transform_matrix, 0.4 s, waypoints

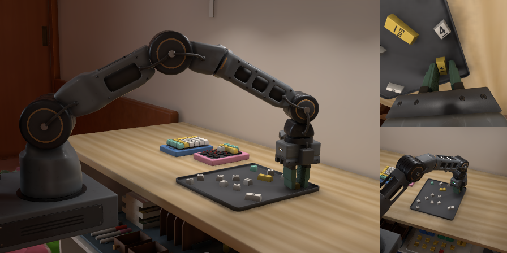R 582 -270 20, 0 0 -100, 97 -25 0, 24. Base. Camera -307 -1103 407, 55 81 -21, 83 -56 2
matrix: 0.245 0.969 0.002 0.582 0.969 -0.245 -0.001 -0.270 0.000 0.003 -1.000 0.020; gripper: 0.024
base: 0.000 0.000 0.000

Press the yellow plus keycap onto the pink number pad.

matrix: 0.246 0.969 0.003 0.582 0.969 -0.246 -0.001 -0.270 0.000 0.003 -1.000 0.020; gripper: 0.018
